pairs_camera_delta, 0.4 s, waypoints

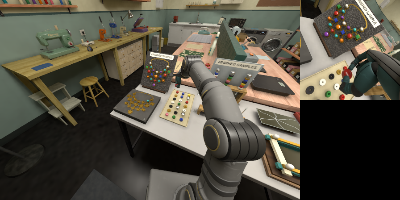R 171 -90 631, 0 74 68, 6 -68 73, 10, tips 15 23 91, 16 53 92, 5 38 53. Base. Head 8 42. Camera 528, 0 -74 -68

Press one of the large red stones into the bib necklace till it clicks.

position x=+0 y=+0 z=+0 rotation rx=+0.0 ry=-0.1 rz=+0.0 grip=-10 thumb thumb_x=+1 thumb_y=+9 thumb_z=-4 index index_x=+1 index_y=-9 index_z=-4 middle middle_x=+0 middle_y=+0 middle_z=+1 | base forward=+5 left=+91 turn_left=+7.6
